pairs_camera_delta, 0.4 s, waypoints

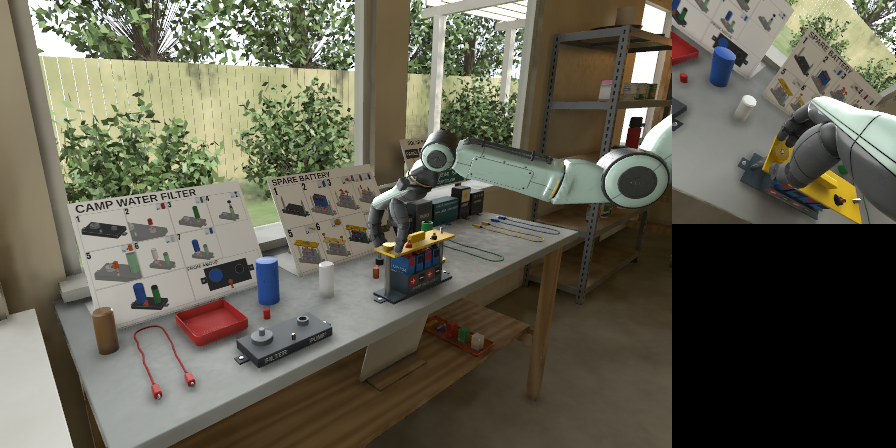R 129 46 1009, 2 96 29, -61 -22 76, 40, tips 19 27 148, 30 86 150, 8 86 150, -14 48 80. Base. Camera 481, -1 -96 -28

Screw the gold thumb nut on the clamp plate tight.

position x=-1 y=+0 z=+1 rotation rx=-0.6 ry=-26.3 rz=-7.1 grip=+1 thumb thumb_x=+0 thumb_y=-1 thumb_z=+0 index index_x=+0 index_y=+0 index_z=+0 middle middle_x=+0 middle_y=+0 middle_z=+0 ring ring_x=+0 ring_y=+0 ring_z=+0 | base forward=+0 left=+0 turn_left=+0.0
